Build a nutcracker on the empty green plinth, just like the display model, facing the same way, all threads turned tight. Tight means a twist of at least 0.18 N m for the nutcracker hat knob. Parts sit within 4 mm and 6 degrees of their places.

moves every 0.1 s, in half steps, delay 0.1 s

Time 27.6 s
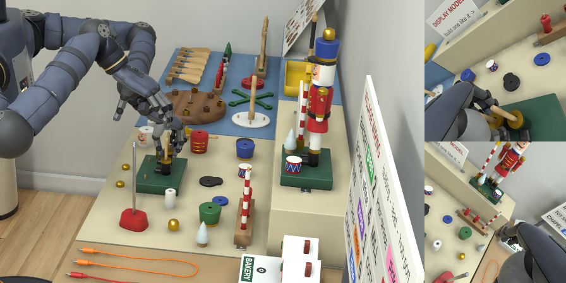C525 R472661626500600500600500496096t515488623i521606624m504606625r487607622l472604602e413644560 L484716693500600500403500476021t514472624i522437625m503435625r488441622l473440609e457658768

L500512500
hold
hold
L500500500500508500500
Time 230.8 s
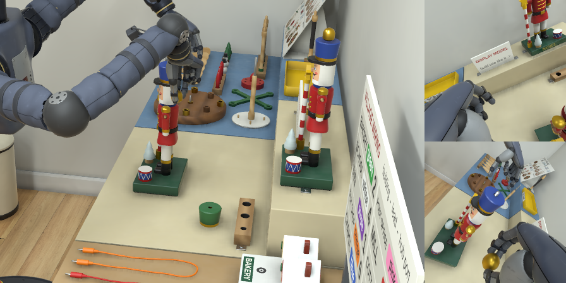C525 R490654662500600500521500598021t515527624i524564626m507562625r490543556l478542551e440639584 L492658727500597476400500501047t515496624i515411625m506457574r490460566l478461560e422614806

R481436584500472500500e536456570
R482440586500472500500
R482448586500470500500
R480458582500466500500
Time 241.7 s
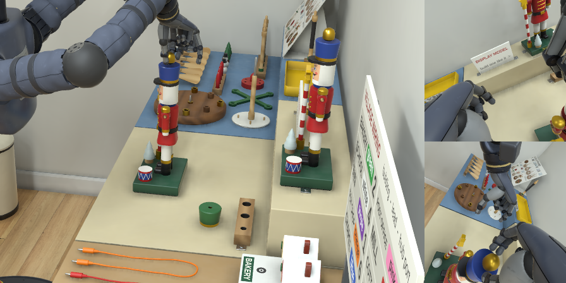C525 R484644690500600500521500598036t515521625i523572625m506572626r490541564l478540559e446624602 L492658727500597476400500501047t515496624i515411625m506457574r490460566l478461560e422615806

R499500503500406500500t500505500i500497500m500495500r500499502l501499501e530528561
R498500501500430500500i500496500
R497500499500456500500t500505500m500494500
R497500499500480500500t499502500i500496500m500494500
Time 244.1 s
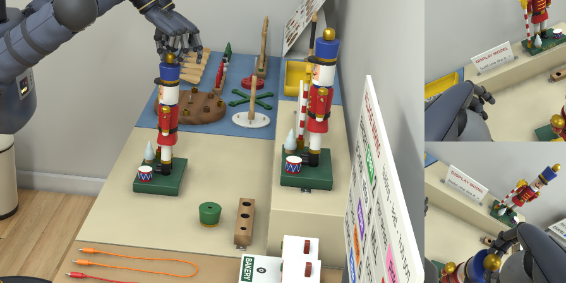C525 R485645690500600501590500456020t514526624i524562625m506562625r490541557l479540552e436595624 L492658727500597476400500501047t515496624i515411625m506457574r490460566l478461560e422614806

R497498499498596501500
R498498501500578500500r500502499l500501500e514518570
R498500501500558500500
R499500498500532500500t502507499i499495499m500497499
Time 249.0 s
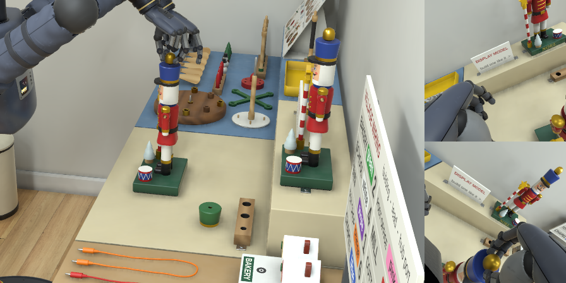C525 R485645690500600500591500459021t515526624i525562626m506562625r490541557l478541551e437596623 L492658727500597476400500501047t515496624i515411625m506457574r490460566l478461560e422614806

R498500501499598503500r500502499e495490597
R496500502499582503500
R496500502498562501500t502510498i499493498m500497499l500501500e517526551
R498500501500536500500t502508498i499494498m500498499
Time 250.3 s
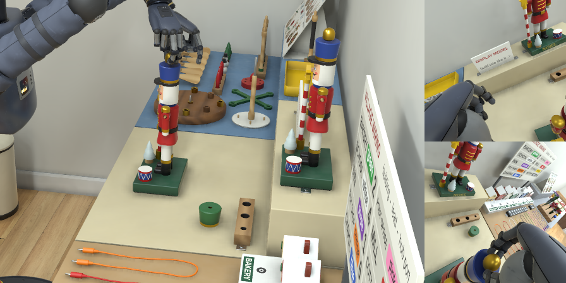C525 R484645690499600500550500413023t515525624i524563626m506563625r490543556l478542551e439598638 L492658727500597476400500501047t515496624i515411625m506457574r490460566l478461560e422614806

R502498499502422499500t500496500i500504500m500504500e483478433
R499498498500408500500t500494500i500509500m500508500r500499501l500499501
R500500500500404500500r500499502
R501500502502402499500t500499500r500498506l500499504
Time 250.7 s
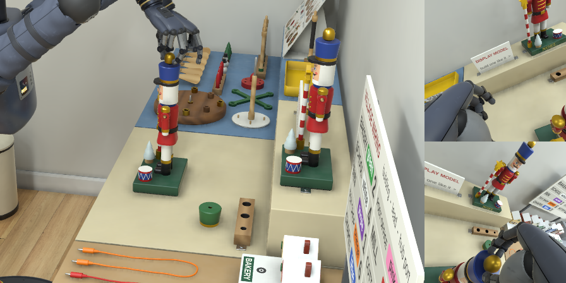C525 R484645690500600499591500458034t515520624i524569626m506569625r490543556l478542551e437597621 L491658727500597476400500501047t515496624i515411625m506457574r490460566l478461560e422615806

R501500502502402499500t500502500r500499504l501498506
R500500500501402502500r500499506
R500500500501402502500r500499505l500500503
R500502500502402499500l500500502e514564444
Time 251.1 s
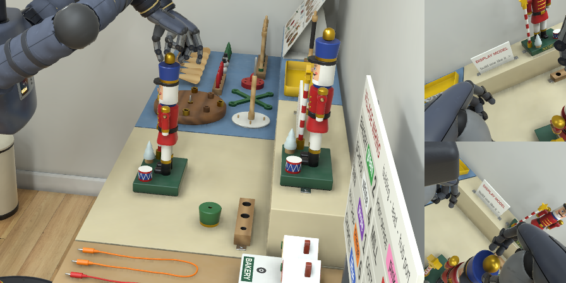C525 R484645691499600499595501532036t515521624i524572626m506572625r490541563l478539557e440609604 L492658727500597476400500501047t515496624i515411625m506457574r490460566l478461560e422615806

R500502500503402501500
R500500500501400502500r500500501
R500500500501400502500l501500501
R501502502501402502500e531552528
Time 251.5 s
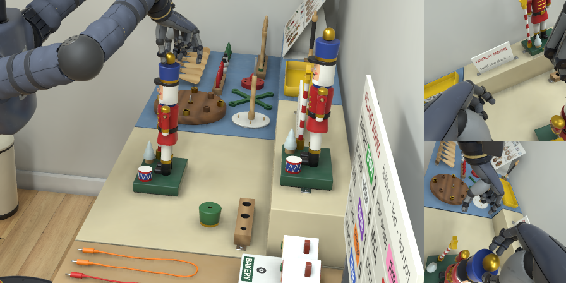C525 R484645690500600499547501588036t515521624i524572626m506572625r490540566l478539559e445623600 L492658727500597476400500501047t515496624i515411625m506457574r490460566l478461560e421615806

R499502503500402500500
R498500501502404499500t500504500i500495500m501496500
R498500501503428501500t500505500i500494500m501495500
R498500501500458500500i500494500
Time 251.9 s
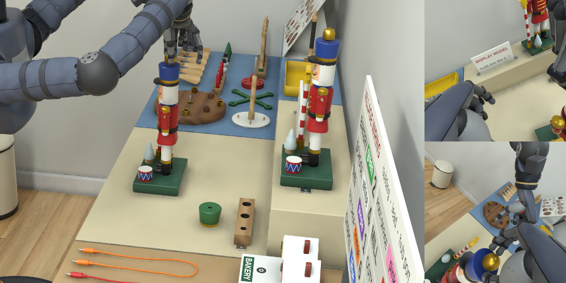C525 R484645691500600501478499598032t515523624i524570626m506570625r490540566l479540559e451630611 L492658727500597476400500501047t515496624i515411625m506457574r490460566l478461560e422614806

R497500499497480499500t500504500i500494500m500495500
Rt500499500i500494500m500495500
R500498500500500500500t500498500i500494500m500495500
Ri499499499m500495500
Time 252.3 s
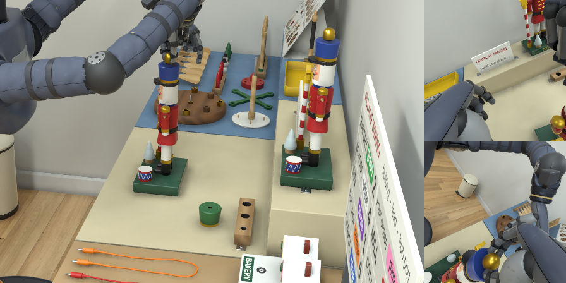C525 R484645691500600500465500594024t515525624i524564626m507564625r490540566l479540559e452630614 L492658727500597476400500501047t515496624i515411625m506457574r490460566l478461560e422614806

Rm500495500
R499500498500504500500m500495500
R499500498500522500500t500506499i500496500m500499499e493492477
R502502499500546500500t501509498i500494499m499499498r500500497l500500498
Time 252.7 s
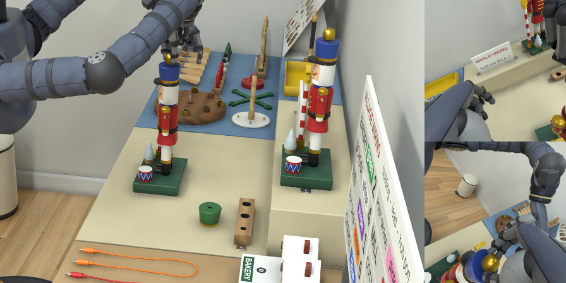C525 R484645691500600500469500595024t515523625i523563625m507559626r490540566l479540559e451629612 L492658727500597476400500501047t515496624i515411625m506457574r490460566l478461560e422614806

R502500499500570500500t501508499
R499500498500590500500t502507499m500498499r500500497l500500497e471470443
R499500498500598500500t502508499i499494499r500500497
R500500500500598500500t503509498i499494498m500497499r500500497l501501498
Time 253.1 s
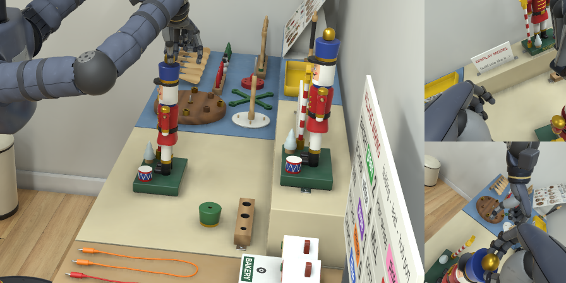C525 R484645691500600499525501597021t514525624i524562626m506560625r490540563l479540557e445623601 L492658727499597476400500501047t515496624i515411625m506457574r490460566l478461560e422615806

R500500500499598498500t503510498i498493498r500500497l501501498e468434490
R500502500499598498500t503511498i498492498m500496499r500500497l500501498
R500500500502598499500m500497499l500500498
R500500500500598500500r500501497l500500498e482432551
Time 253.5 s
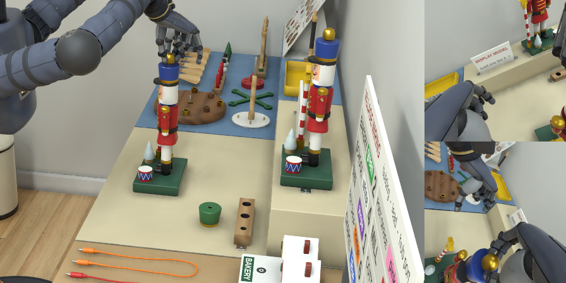C525 R484645690500600500584500554020t514525624i524562626m506559625r490540559l479541554e440610602 L491658727500597476400500501047t515496624i515411625m506457574r490460566l478461560e422615806

R501502502498600501500l500501498
R501502502498600501500
R500502500497600499500i499492497r499501499l500501499e492458590
R500502500497600499500
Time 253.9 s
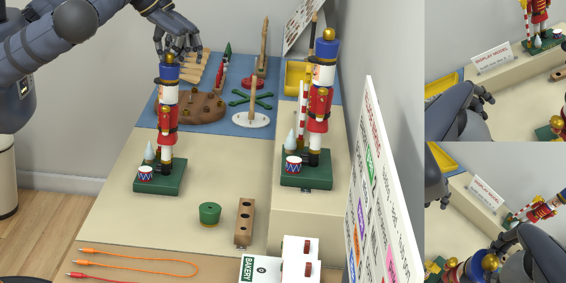C525 R485645690500600501598501482020t514525624i524562626m506559625r490541557l478542552e437598618 L491658727500597476400500501047t515496624i515411625m506457574r490460566l478461560e422614806

R498502501498598501500
R498502501498594501500t504512497m500498499r500502499e496490593
R498500501498580501500e503506575
R498500501500560500500e518528549
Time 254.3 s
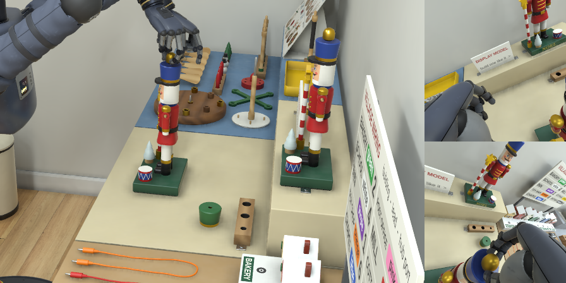C525 R485645690501600500563500422020t514525624i524562626m506559625r490543556l478542551e437596637 L492658727500597476400500501047t515496624i515411625m506457574r490460566l478461560e422614806

R500502500501532502500
hold
Rt504509498
Rt504507499i498493498m500499500
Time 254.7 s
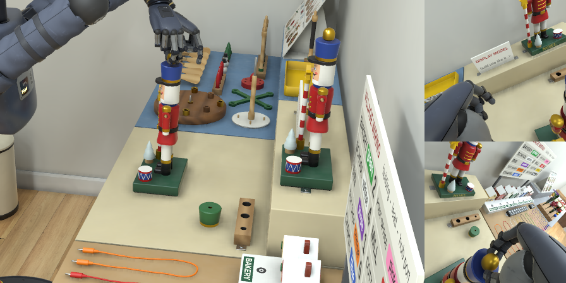C525 R485645690500600500545500411020t515526624i524562626m506559625r490543556l478542551e439599640 L492658727500597476400500501047t515496624i515411625m506457574r490460566l478461560e422615806

hold
hold
hold
Rt502509498i499492498
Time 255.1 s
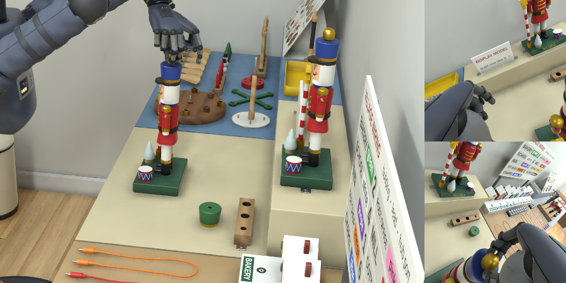C525 R484645690500600500545500411021t516525624i524562626m506559625r490543556l478542551e439599640 L492658727500597476400500501047t515496624i515411625m506457574r490460566l478461560e422615806

Rt502511498
Rt502508498i499493498
hold
Rt502509498i498491497
Rt501505499i499496499
R500502500500498500500t500501500i500501500m500501500
R500502500500482500500t500499500i500502500m500502500
R500500500500458500500t500497500i500503500m500503500e492484466
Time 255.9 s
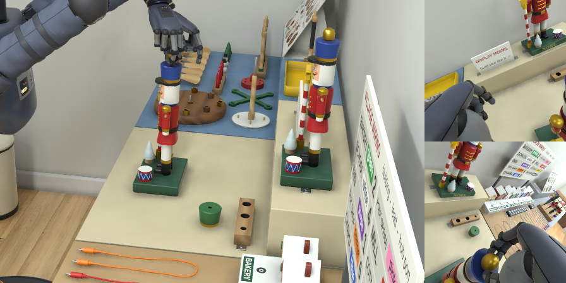C525 R484645690500600500548500412022t515525624i524563626m506560625r490543556l478542551e439599638 L492658727500597476400500501047t515496624i515411625m506457574r490460566l478461560e422615806

R500500500500434500500t500496500i500503500m500504500e485476448
R500500500500414500500t500494500i500509500m500511500r500499502l500499501
R500498500500404500500t500497500m500511500r500496503l501498505
R500498500500402500500t500501500i500505499r500499505l500499503
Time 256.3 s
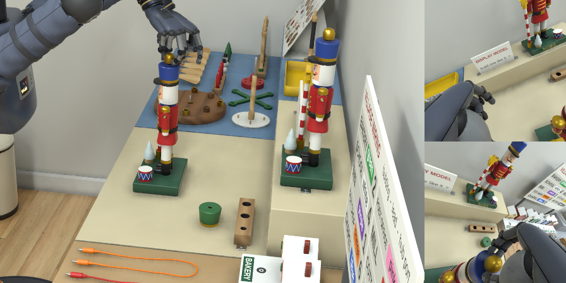C525 R484645690500600499587500450034t515520624i524570626m506568625r490542557l478541552e438597623 L491658727500597476400500501047t515496624i515411625m506457574r490460566l478461560e422615806

R502500499502402499500t500502500m500502500r500499503l501498503
R500500500503402501500r500501505l501498503
R498500501501402502500
R500500500500402500500r500501503l500500502e511558439
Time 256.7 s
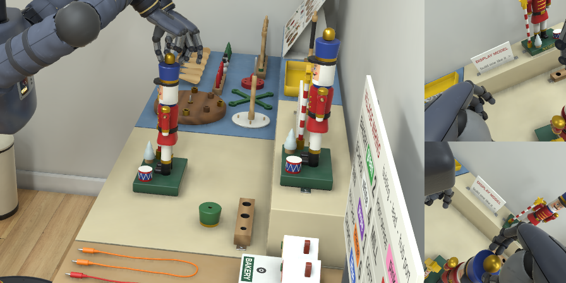C525 R484645690500600499597500523037t515521624i524573625m506573625r490541562l479539557e440608605 L492658727500597476400500501047t515496624i515411625m506457574r490460566l478461560e422615806

R500500500503402501500r500500502l500500501
R501500502503402501500l500500501
R501500502501402502500l500500501
R500500500501400502500r500499501
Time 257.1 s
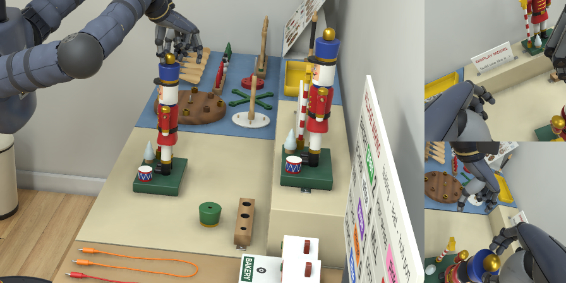C525 R484645691500600499556500583037t515521624i524573625m506572625r490541565l479538559e444622600 L492658727500597476400500501047t515496624i515411625m506457574r490460566l478461560e422614806

R498502501500400500500l500501501e528544536
R498502501500400500500
R498498501500416500500t500505500i500496500m500496500
R498500501500444500500
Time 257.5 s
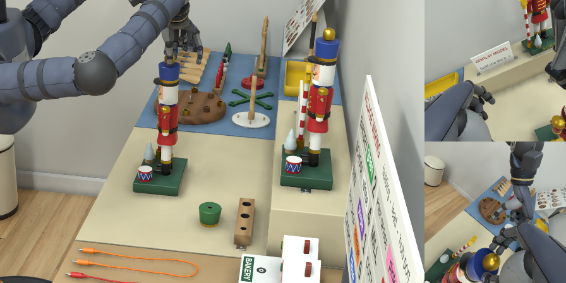C525 R484645691500600500485500599036t515521624i524573625m506572625r490540566l478539560e451629610 L492658727500597476400500501047t515496624i515411625m506457574r490460566l478461560e422615806

R500500500500470500500i500496500m500496500
R499500498500488500500t500504500i500496500m500496500
Rt500499500i500496500m500496500
Ri500496500m500496500
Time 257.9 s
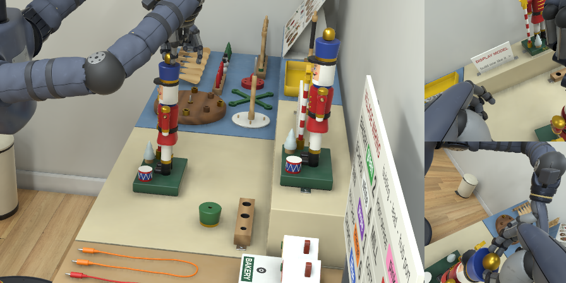C525 R484645691500600500465500594026t515526624i524567625m506567625r490540566l478539560e452630614 L492658727500597476400500501047t515496624i515411625m506457574r490460566l478461560e422615806

Ri500496500m500496500
Ri500496500m500496500
R500500500500512500500i500496500m500496500
R502500499500534500500i500501500m500496500
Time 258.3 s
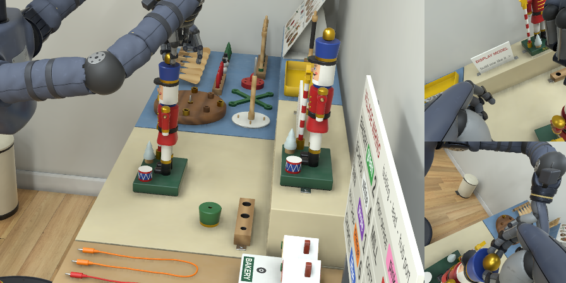C525 R484645691500600500466500594024t515524624i524563625m506562625r490540566l478539560e452630613 L492658727500597476400500501047t515496624i515411625m506457574r490460566l478461560e422615806

R502500499500558500500t500502500i499500500m500501500e482484451
R499500498500582500500t500507499i499498499m500499499r500500499l500500499
R499500498500594500500t501511498i499495499m500497498r500500497l501500497
R500500500500598500500t502512497i499493498m500495498
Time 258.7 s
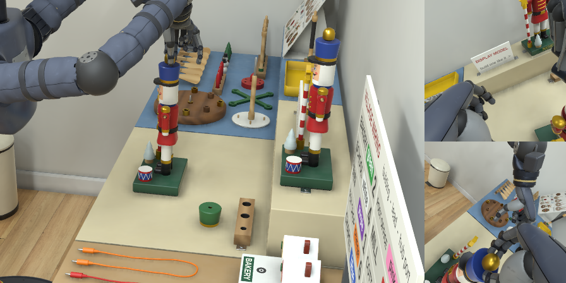C525 R484645691500600499516501599022t514525624i524563625m506561625r490540565l478539559e447625602 L492658727499597476400500501047t515496624i515411625m506457574r490460566l478461560e422615806

R500500500499598498500r500500497l501501497e467438477
R500500500501598497500i499493498m499495498r500500497l501500498
R500500500502598499500t503511498r500500497l500500498
R501500502500598500500r500500497l500500498
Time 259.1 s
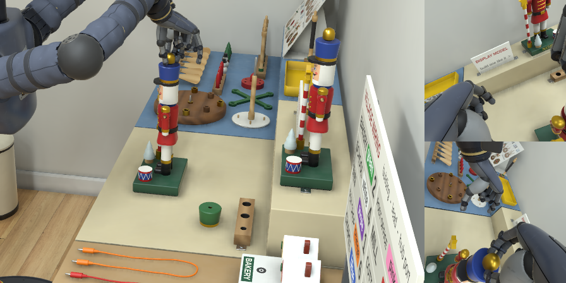C525 R484646690500600500578500562021t514526624i524563625m506560624r490540561l479540556e440612601 L492658727500597476400500501047t515496624i515411625m506457574r490460566l478461560e422615806

R501500502500600500500e485434563
R500500500500600500500m500496499r500501497l500501498
R500500500498600501500
R500500500498600501500e495462596
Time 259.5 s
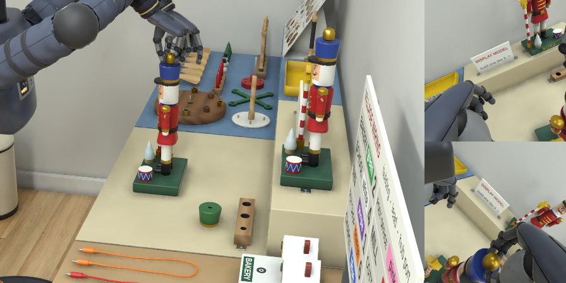C525 R485645690500600501600500492020t514526624i524563625m506560625r491541558l479540553e438600616 L491658727500597476400500501047t515496624i515411625m506457574r490460566l478461560e422615806

R500500500498600501500r499501499l500501498
R498500501498598501500e494482598
R498500501498588501500
R498500501498570501500r500501499e517522560
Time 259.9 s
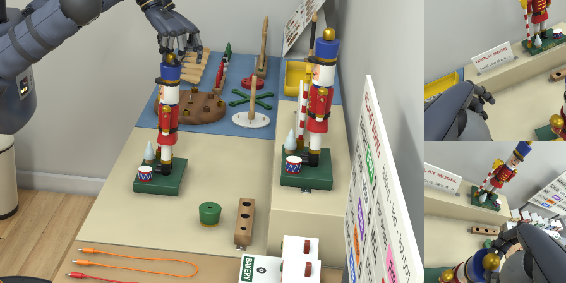C525 R485645690500600500568500427020t514526624i524563625m506560625r490542557l478541551e437596635 L492658727500597476400500501047t515496624i515411625m506457574r490460566l478461560e422615806

R498500501498546501500e521530535
R497500499501520502500
R497500499t503508498i499494498m500498499r500501499
R497500499500500500500r500501500
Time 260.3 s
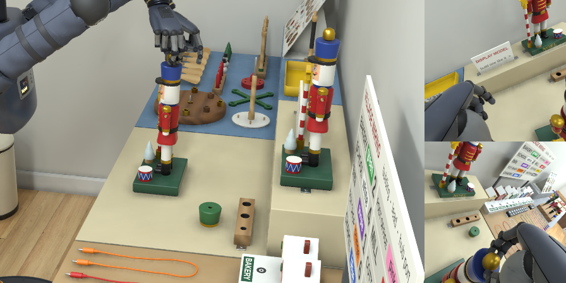C525 R485645690500600500545500411020t514526624i524563625m506560625r490542556l478542551e440600639 L492658727500597476400500501047t515496624i515411625m506457574r490460566l478461560e422614806

hold
Rt501504499i499497499m500499499
R501500502500498500500t500501500i500499500m500499500
R500498500500484500500t500499500i500501500m500501500
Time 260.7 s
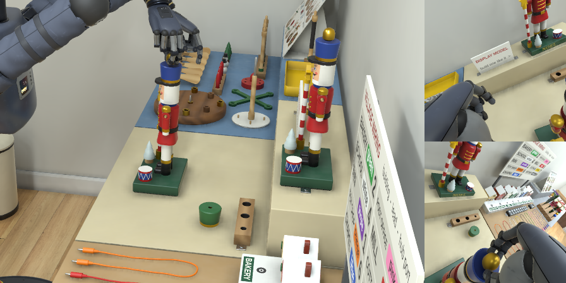C525 R484646690500600500545500411021t515525624i524563625m506560625r490543556l478542551e440600639 L492658727500597476400500501047t515496624i515411625m506457574r490460566l478461560e422614806

R498498501500460500500t500498500i500503500m500503500e484478472
R498498501500434500500t500496500i500504500m500504500e468458455
R499498498500416500500t500494500i500508500m500511500r500499501l500499501e475470430
R499498498500406500500t500497500m500510500r500498504l500499504
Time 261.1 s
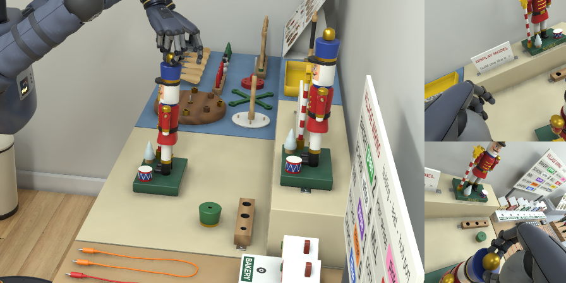C525 R484645690500600500575499434028t515522624i524567625m506564625r490543556l478542551e435594629 L492658727500597476400500501047t515496624i515411625m506457574r490460566l478461560e422615806

R500500500501402502500r500500504l500499503
R503502501501402502500t500501500m500502500r500499503l501499505
R503500501500402500500r500500502l500500503
R498500501502402499500r500500502l500500503
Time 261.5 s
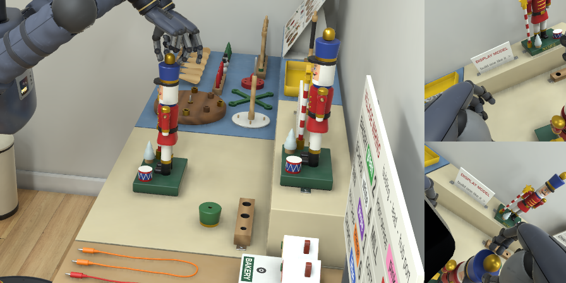C525 R484645690500600499600500502037t515520624i524573625m506573625r490541561l478540556e437601610 L492658727500597476400500501047t515496624i515411625m506457574r490460566l478461560e422615806

R498500501503400501500r500500502
R500500500501400502500r500500502l500500502e517564452
R502500499501402502500r500500502
R501500502501402502500r500500502l501500501
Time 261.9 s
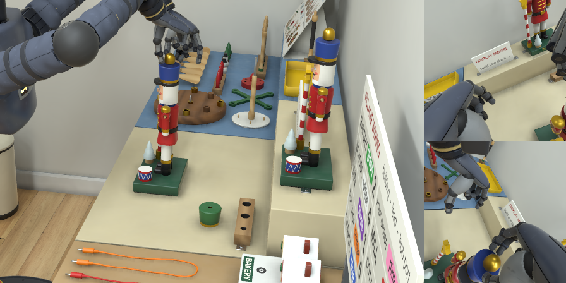C525 R484645691500600499571501570037t515521624i524573625m506572625r490541563l478540558e441615599 L492658727500597476400500501047t515496624i515411625m506457574r490460566l478461560e422614806

R501502502501402502500
R498502501501402502500r500499501l501499501
R498502501501400502500r500499501e530538550
R498500501502412499500t500505500i499495500m501496500r500499501
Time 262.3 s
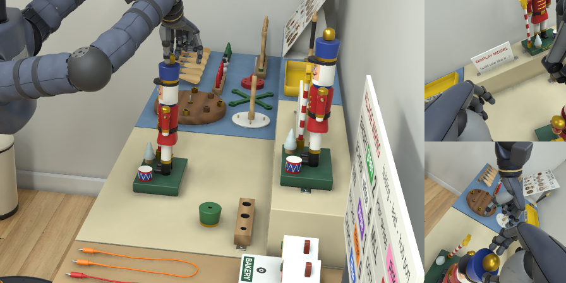C525 R484645691500600499504501600037t515521624i524573625m506572625r490541565l479539559e449627606 L492658727500597476400500501047t515496624i515411625m506457574r490460566l478461560e422614806

R498500501502440499500
R498500501500468500500i500495500m500496500
R499500498498488501500t500504500i500495500m500496500
Rt500499500i500495500m500496500
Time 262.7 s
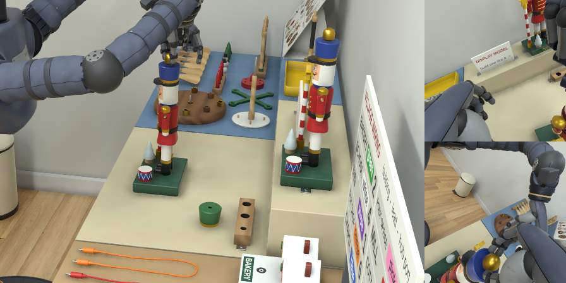C525 R484645691500600500466500594028t515525624i524567625m506568625r490540566l479539560e451629613 L492658727500597476400500501047t515496624i515411625m506457574r490460566l478461560e422614806

Ri500495500m500496501
R501500502500500500500m500496501
Ri500500499m500495500
R500500500500510500500i500501500m500494500
